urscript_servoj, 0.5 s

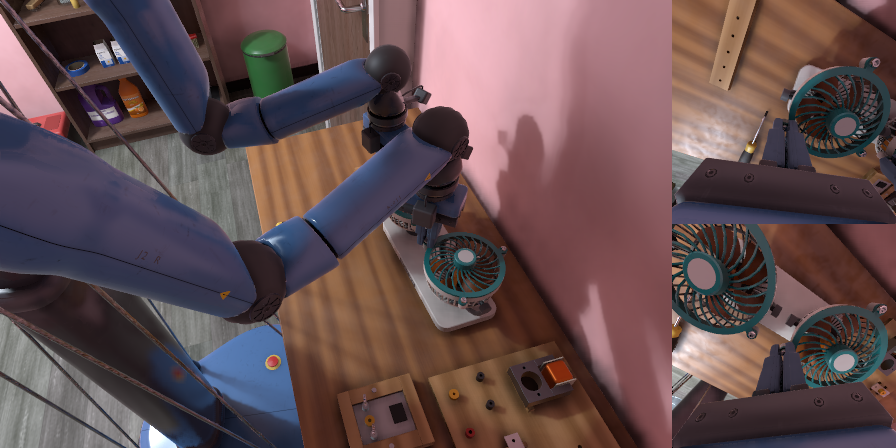R joints -32 19 85 0 -104 155, 478 31 142, 0 0 -100, 83 -55 0, 7. L joints -2 2 108 0 -109 -155, 439 202 142, 0 0 -100, 39 -92 0, 7. Torso joints 794. Base. Camera 319 -440 768, 1 64 -76, 99 -11 -8
servoj([-0.5522, 0.3243, 1.4851, 0.0038, -1.8074, 2.7113]) # right
rq_move(235) # right
servoj([-0.0358, 0.0273, 1.8762, 0.0041, -1.9031, -2.7075]) # left
rq_move(235) # left
set_torso([0.794])
set_base([0.000, 0.000, 0.0000])

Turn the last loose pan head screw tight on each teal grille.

servoj([-0.5524, 0.3243, 1.4846, 0.0034, -1.8064, 2.9136]) # right
rq_move(195) # right
servoj([-0.0354, 0.0277, 1.8752, 0.0041, -1.9030, -2.9095]) # left
rq_move(194) # left
set_base([0.000, 0.000, -0.0002])
